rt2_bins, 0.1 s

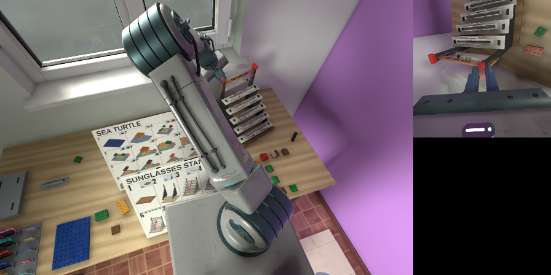R 628 -98 292, 16 -49 -86, -27 81 -51, 12. Base. Head -14 57. Camera -9 133 871, 52 -13 -84, -25 -97 0

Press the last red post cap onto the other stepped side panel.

0 128 127 128 128 128 128 255 128 128 128 128 128
